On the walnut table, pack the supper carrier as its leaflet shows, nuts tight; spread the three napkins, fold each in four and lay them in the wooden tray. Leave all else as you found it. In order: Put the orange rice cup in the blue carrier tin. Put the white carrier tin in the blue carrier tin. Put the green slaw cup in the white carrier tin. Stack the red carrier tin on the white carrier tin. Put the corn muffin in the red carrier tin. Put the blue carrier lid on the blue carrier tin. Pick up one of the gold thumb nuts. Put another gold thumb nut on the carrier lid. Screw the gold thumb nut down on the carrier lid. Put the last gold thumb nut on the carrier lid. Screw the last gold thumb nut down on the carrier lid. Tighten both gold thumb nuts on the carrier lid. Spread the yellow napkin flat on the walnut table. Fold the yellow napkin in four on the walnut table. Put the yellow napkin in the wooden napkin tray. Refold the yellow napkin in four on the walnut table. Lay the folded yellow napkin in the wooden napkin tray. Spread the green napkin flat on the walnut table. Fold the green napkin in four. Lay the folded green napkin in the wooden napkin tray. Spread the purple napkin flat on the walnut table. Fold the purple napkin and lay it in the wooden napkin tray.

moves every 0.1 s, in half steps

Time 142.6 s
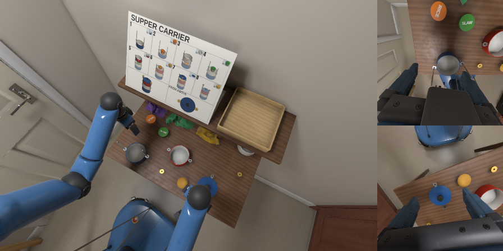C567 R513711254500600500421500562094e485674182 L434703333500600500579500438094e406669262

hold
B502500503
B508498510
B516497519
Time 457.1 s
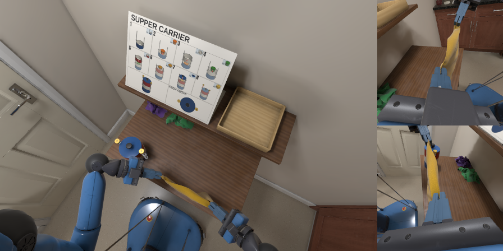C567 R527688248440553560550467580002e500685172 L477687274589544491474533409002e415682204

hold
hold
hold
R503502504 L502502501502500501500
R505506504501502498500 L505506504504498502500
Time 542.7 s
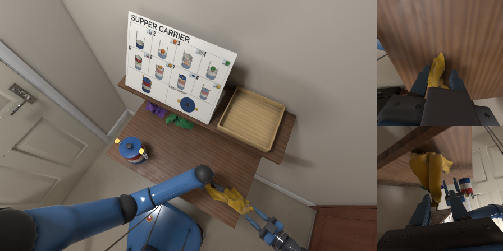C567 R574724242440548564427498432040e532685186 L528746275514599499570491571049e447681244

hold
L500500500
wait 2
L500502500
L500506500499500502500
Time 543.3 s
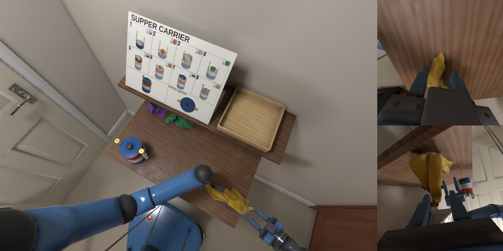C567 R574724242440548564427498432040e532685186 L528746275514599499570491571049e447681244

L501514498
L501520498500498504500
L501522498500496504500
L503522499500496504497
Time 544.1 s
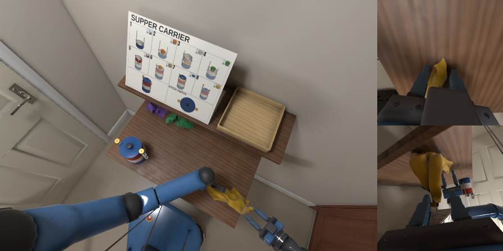C567 R574724242440548564426498432040e532685186 L529756275508600499568495574046e452679245

L500514500501498503500
L500510500
hold
hold
L498498499500500500492
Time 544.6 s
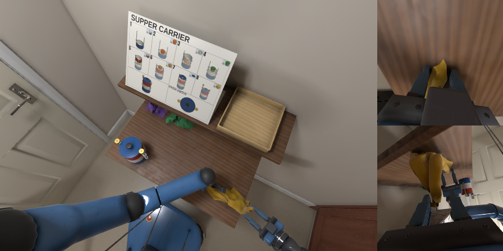C567 R574724242440548564427498432040e532685186 L529757275507600499567496574046e453678245

hold
L500500500
hold
hold
hold
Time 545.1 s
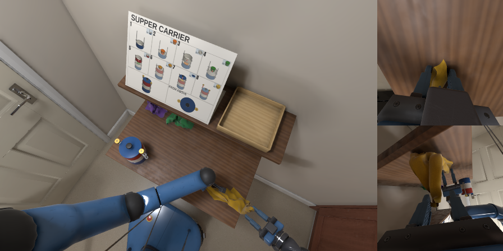C567 R574724242440548564427498432040e532685186 L529757275507600499567496574038e453678245

L500498500500500500492
hold
L500500500500500500495
hold
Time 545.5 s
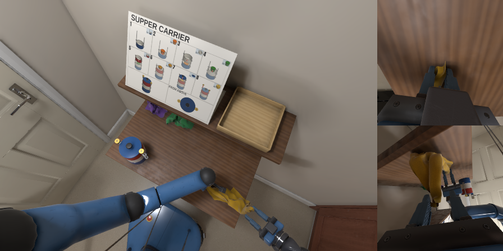C567 R574724242440548564427498432040e532685186 L529757275507600499567496574025e453678245

hold
hold
L500498500500500500492
hold
L500500500500500500497
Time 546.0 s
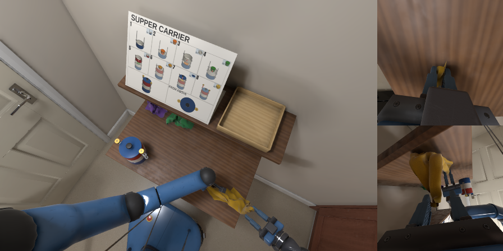C567 R574724242440548564427498432040e532685186 L529757275507600499567496574017e454678246

hold
hold
L498498499500500500494
hold
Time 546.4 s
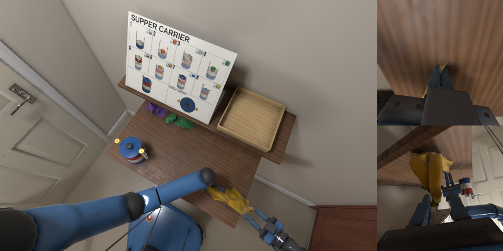C567 R574724242440548564427498432040e532685186 L529757275507600499567496574005e453678245

L500500500500500500504
hold
hold
L500500500500500500497
hold
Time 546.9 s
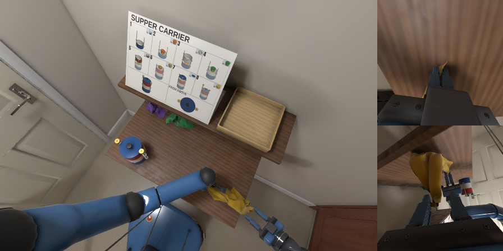C567 R574724242440548564427498432040e532685186 L529757275507600499567496574009e454678246

L500498500500500500497
hold
L498500499500500500497
hold
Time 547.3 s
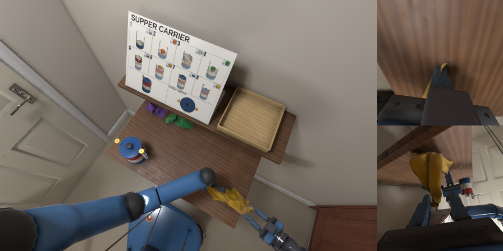C567 R574724242440548564427498432040e532685186 L529757275507600499567496574002e454678246

L500500500
hold
hold
hold
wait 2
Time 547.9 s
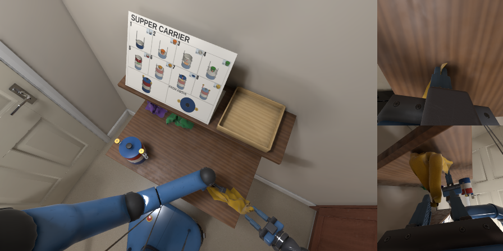C567 R574724242440548564427498432040e532685186 L529757275507600499567496574002e454678246

R500500500498500499500 L497498501
R499502502497500496500 L496494503
R499506502494500493500 L493488506
R499510502492500489500 L489484508
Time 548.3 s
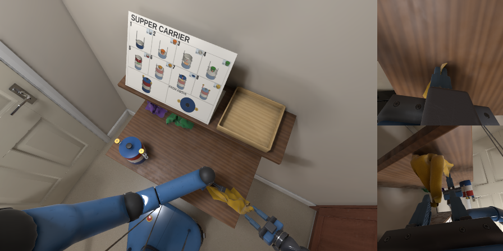C567 R574725242442552562426499432040e531685186 L528756276507600499567496574002e453679245

R498512504489500486500 L486482511
R500514504488500483503 L482480516
R500516504486500482500 L477482520498498499500
R500518504486500482500 L474484523
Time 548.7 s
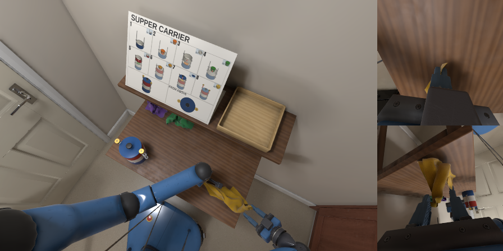C567 R574729243449565557426501432040e528686186 L523752280507600498567496575002e449680246

R500518504484502482500 L470488526500498500500
R502516505484502482504 L468490531500498500500
R502516505486500482500 L465492532498498499500
R500516504484500482500 L466494530498496499500
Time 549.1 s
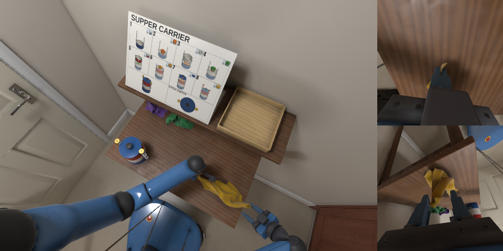C567 R574732244459577549426504433044e524686185 L516749286508600498565496576002e444682246

R500516504484500482500 L468494531498496499500
R502516505486500482500 L465494532498496499500
R503516504486502482500 L465492532
R503516504485502480503 L465492532498498499500
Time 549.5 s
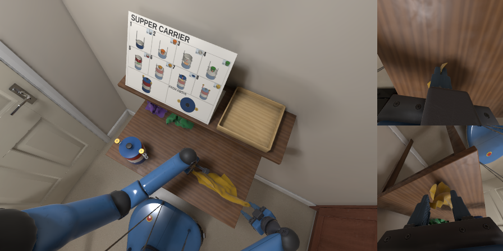C567 R575736245471587540426506433044e521686185 L509748293509600497563497577002e440683247

R500516504485500480500 L465492532498496499500
R500514504484500482500 L465494532
R503514504484500482500 L465494532498498499500
R503514504486500482500 L465494532498496499500
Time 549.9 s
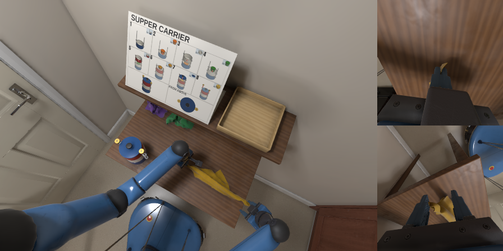C567 R575740246485594529428509432047e518687184 L501747301510599495562497579002e437683248

R503514504486502482500 L465494532
R503514504486502482500 L465494532500496500500
R501514503486500482500 L465492532498496499500
R502512501486500482503 L465492532
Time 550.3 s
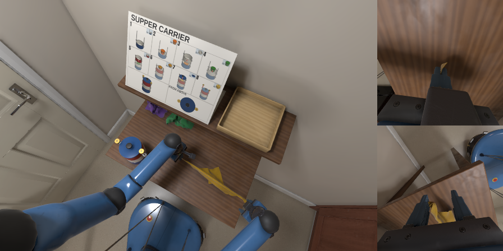C567 R575742247496598520429511431047e517687183 L494745307511599494560498580002e435683250

R504510502488502483500 L465494532500498500500
R504508502491502487500 L466494530500496500500
R504504500493502492500 L469494528500496500500
R505502498495502496500 L474496523
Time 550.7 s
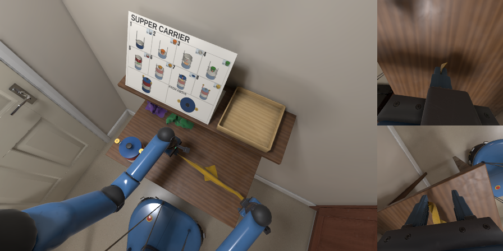C567 R575744248505599513430513430050e516687183 L487744313513599493558498581002e434683252

L480498519
L484498515501498503500
hold
R510498493
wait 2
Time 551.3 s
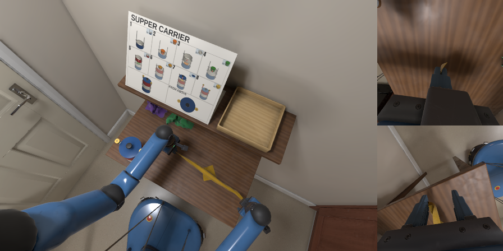C567 R574745248505599513430513429050e516687183 L486744315513599493558498582002e433683253

R513498491
R518498489
R519498487
R519498487
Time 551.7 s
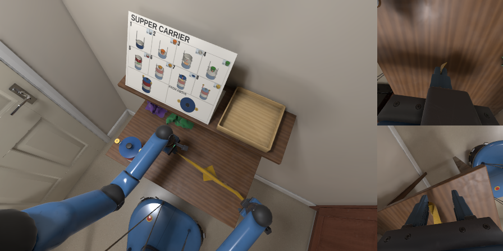C567 R575745247505599513431513429050e516687183 L486744314513599493558498582002e433683253

R522498486
R522498486
R522498486
R523498484
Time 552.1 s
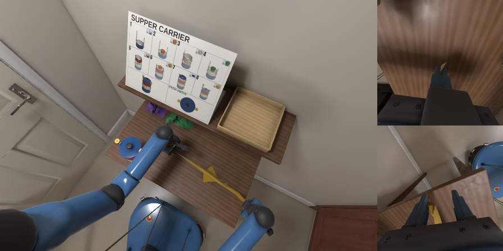C567 R577745246504599514431513429050e516687183 L487744314514599493558498582002e433683253

hold
R518496491
hold
hold
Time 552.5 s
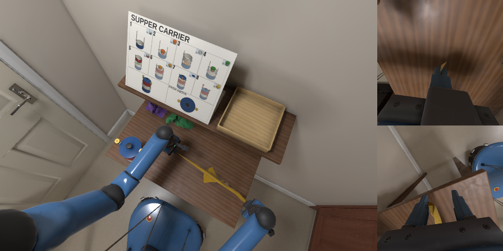C567 R578745246504599514431512428050e517687184 L487744314514599493558498582002e434683253

R516498490
hold
R519498487
R525498485
R527498484
R528498482
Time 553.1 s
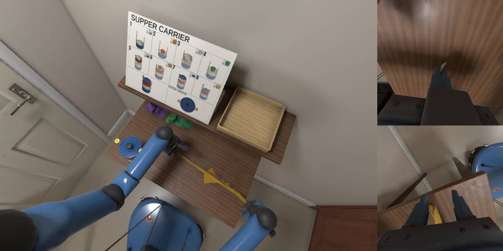C567 R579745245503599514431512428049e517687184 L487744314514599492558498582002e434683253

R526498481
R528496482
R528496482
R529498480
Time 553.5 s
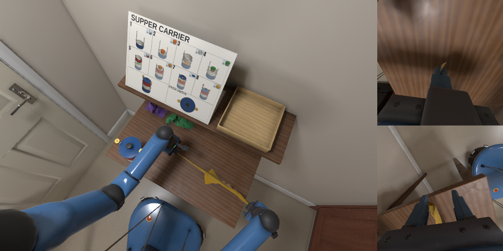C567 R580745244503599514432512428049e517687184 L487744314514599492558498581002e434683253

R527498484
hold
R524496487
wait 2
R524496487
hold
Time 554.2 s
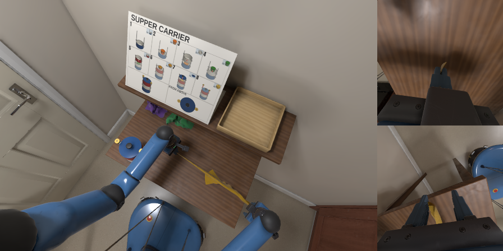C567 R581745243503599514432512428049e518687184 L488744313515599492558498581002e434683253

R526496486
hold
R526496486
hold
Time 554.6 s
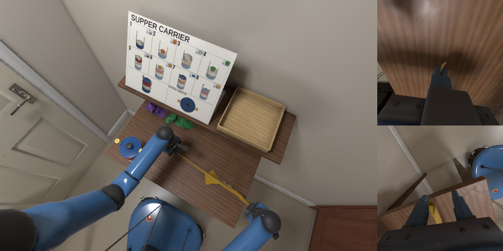C567 R581745243503599514432512427049e518687184 L488744313515599492558498581002e434683253

R526496486
R527496484
hold
hold
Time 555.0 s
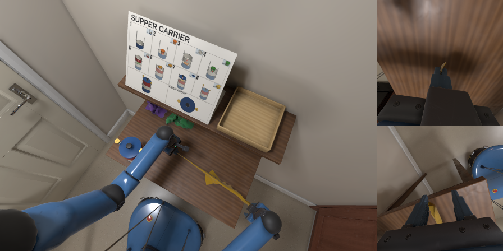C567 R582745243502599514432512427049e518687184 L488744313515599492558498581002e434683253

R526496486497508492500
R526496486495504491500
R528494487495498491500
R528494487495492491500
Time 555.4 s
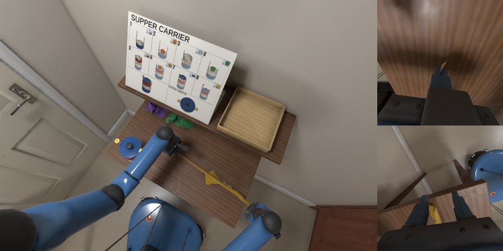C567 R582745243503599514438513423050e518687184 L488744313515599492558498581002e434683253

R531496486496486489500
R531496486496484489500
R531496486496482489500
R531496486496480489500
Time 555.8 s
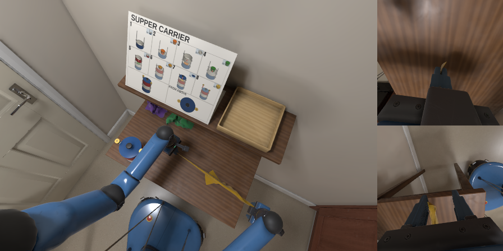C567 R583745243503599514453514413051e519687185 L488744313515599492558498581002e434683253

R531494486494480489500
R533494487493480490500
R532496488495480491500
R530496488496480489500
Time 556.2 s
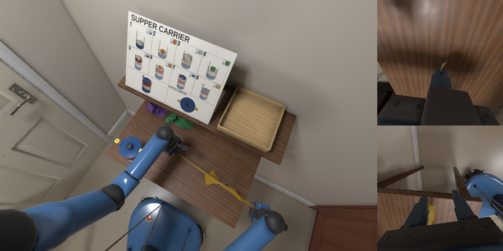C567 R585745243503599514476514404052e520686186 L488744313515599492558498581002e434683253

R530496488494478489500
R530494488494476489500
R531494490496476489500
R531494490496478489500
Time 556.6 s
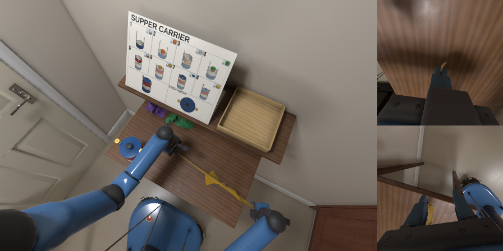C567 R586745243503599514499514401053e521686186 L488744313515599492558498581002e434683253

R531496490494478489507
R529496489494476489500
R528494491496474489500
R528494491496474489500
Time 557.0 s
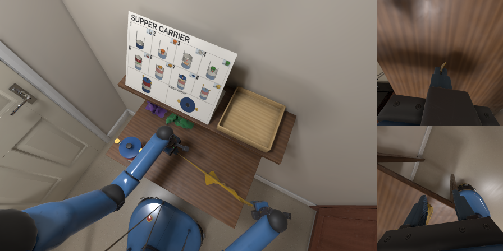C567 R587744244503599514517513402054e522686187 L488744313515599492558498581002e434683253

R528496491494474489500
R528496491494474489500
R528494491494474489500
R528494493496474489500
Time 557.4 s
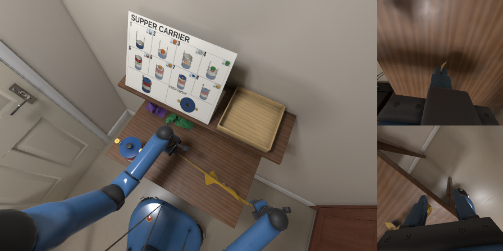C567 R588744245503599514540511409055e523686188 L488744313515599492558498581002e434683253

R528494493496476489500
R526496492496484489500
R523496489495492491500
R521496488
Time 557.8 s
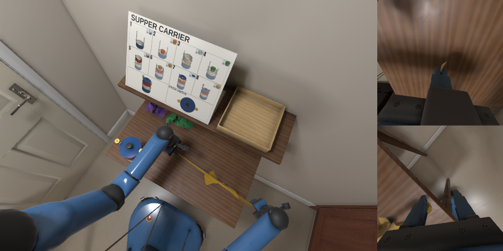C567 R589744246503599514550510414055e524686189 L487744314514599492558498581002e434683253

hold
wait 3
R521496488496504494500
R521496488496508494500
R519496487498516495500
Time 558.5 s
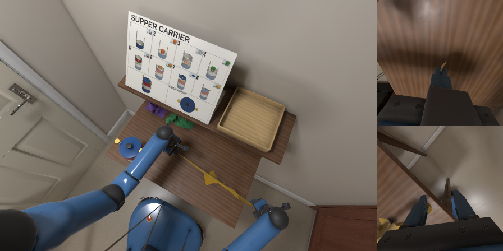C567 R589744246503599513548510413055e524686189 L487744314514599492558498581002e434683253

R517496483498522495500
R517498483497526496500
R517498483499530497500
R516496485499534497500
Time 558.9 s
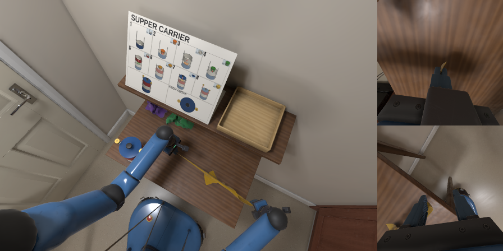C567 R588744245504599514533512406054e523686188 L487744314514599492558498581002e434683253

R516496485499536497500
R514496484498534499500
R514498484498534499500
R514498484499536497500
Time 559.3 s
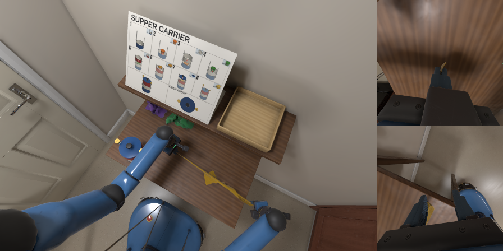C567 R587744244503599514510513401054e522686187 L487744314514599492558498581002e434683253

R514498484499536497500
R515496487498536499500
R515496487498536499500
R515496487499538497500
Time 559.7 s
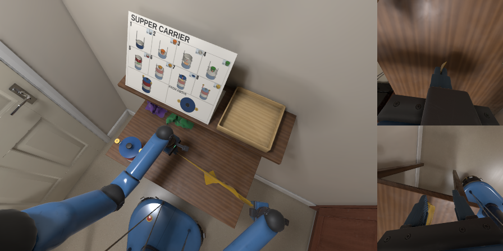C567 R585745244503599513488514402053e520686186 L487744314514599492558498581002e434683253

R514496489499538497500
R514496489499538497500
R515498487498538499500
R514498489498540499500
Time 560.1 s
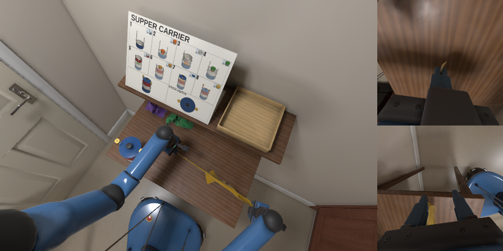C567 R584745244503599514466514407052e519686185 L487744314514599492558498581002e434683253

R514496489498540499500
R514496489499540497500
R516498490499540497500
R515498492499542497500
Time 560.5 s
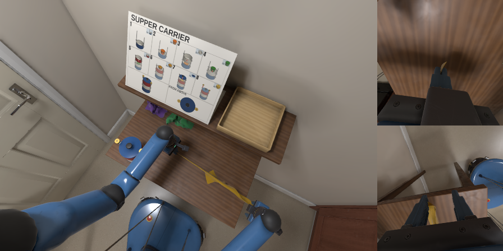C567 R582745244504599514446513417050e518687185 L487744314514599492558498582002e434683253

R515496492498542499500
R515496492498542499500
R517496492499542497500
R517496492499542497500
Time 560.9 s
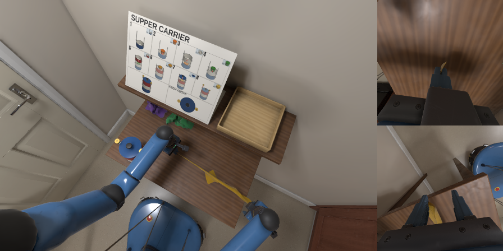C567 R581745244504599513428512432049e518687184 L487744314514599492558498582002e434683253

R515496492498542499500
R515496492498542499500
R517496492499542497500
R517496492499542497500
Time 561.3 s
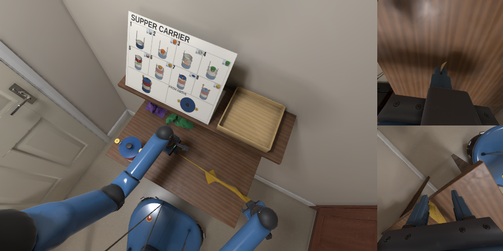C567 R580745245504599513416510447048e518687184 L487744314514599492558498582002e434683253

R516496494500544500500
R516496494500544500500
R519496493498542499500
R519496493498542499500
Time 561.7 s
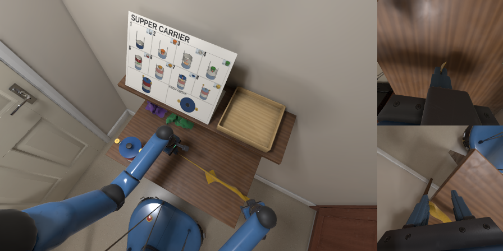C567 R578745246503599513405507471047e518687184 L487744314514599492558498582002e434683253

R518496495499544497500
R518496495499544497500
R518496495500542500500
R520496496500542500500
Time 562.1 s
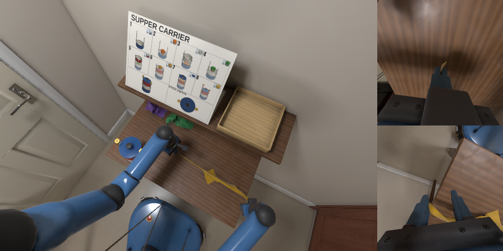C567 R578744248503599513400504494047e518687185 L487744314514599492558498582002e434683253

R520498496499542497500
R520498496499542497500
R520496496498542499500
R520496496498538499500
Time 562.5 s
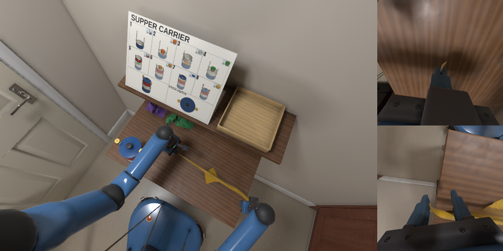C567 R577744249504599513401502514046e518686185 L487744314514599492558498582002e434683253

R520496494499534497500
R521496492498528495500
R519496491498520495500
hold
